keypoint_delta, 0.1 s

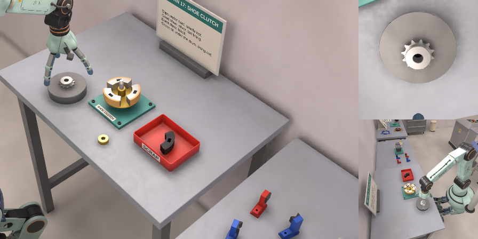R -307 1055 1251, 0 100 0, -100 0 5, 142, tips 0 -82 147, 71 41 147, -71 41 147. Base. Camera 1155, 5 71 70, 100 -6 0

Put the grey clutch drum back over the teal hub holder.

R500520500499501500499500501t500501500i500500500m500500500 B500500500
